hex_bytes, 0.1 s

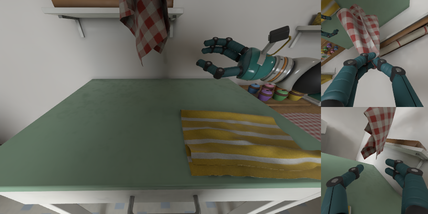R 125 55 323, -92 -13 38, 40 -45 80, 49, tips 0 -34 146, 12 33 147, -12 32 146. L -61 -261 346, 11 78 62, -81 -29 51, 0, tips 0 4 146, 12 -5 147, -12 -5 147. Base. Head 0 36. Camera 1061, 0 58 81, 100 0 0

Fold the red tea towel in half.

7FE7F58147B381D8AA9B28008008008008008008008008007E78097E17F37F179BFFF800800800800800800800800800800800800800800
